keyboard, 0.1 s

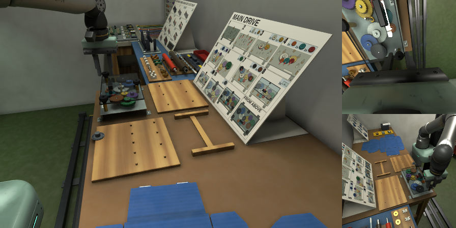R -248 278 752, -1 100 1, -99 -1 -11, 32. Base. Camera 362, -1 53 85, 100 2 0

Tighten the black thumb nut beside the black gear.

> q11
